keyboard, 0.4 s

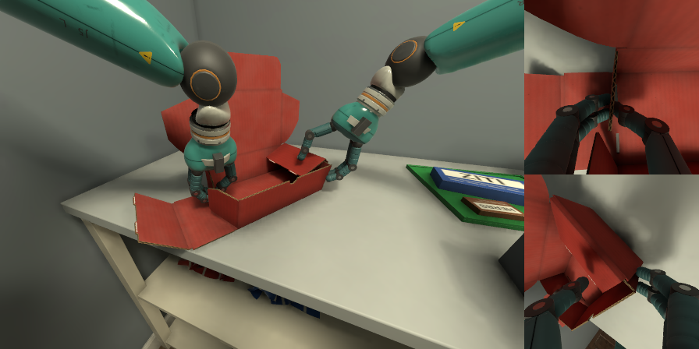R 129 172 374, -51 85 12, 83 52 -17, 65, tips 0 -41 146, 12 42 147, -12 40 146. L -106 215 320, -16 94 29, 87 0 50, 0, tips 0 6 144, 12 -7 146, -12 -8 146. Base. Head 0 28. Camera 1067, 0 47 88, 100 0 0

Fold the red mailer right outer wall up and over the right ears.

R> d1 f1 w1 x2 index 0 -1 0 L> f2
